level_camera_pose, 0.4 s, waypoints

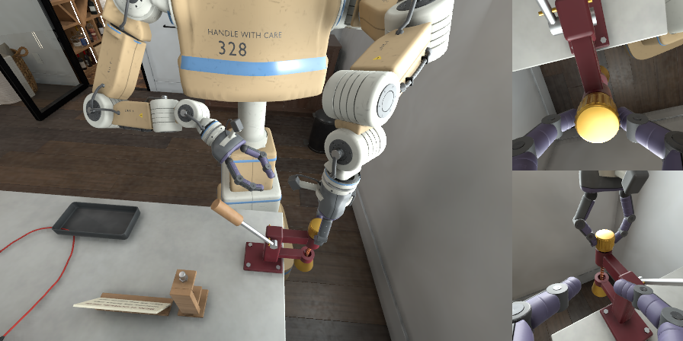R 35 397 375, 75 43 -50, -55 0 -83, 32, tips 0 -25 146, 0 24 147. L 159 444 276, 0 100 0, 25 0 97, 31, tips 0 24 145, 0 -24 146. Base. Camera 619, 3 70 71, 100 -4 0
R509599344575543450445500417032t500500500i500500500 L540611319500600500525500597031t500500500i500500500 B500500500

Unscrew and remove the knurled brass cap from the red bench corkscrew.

L540610319500600500448500586016t500470486i500545474
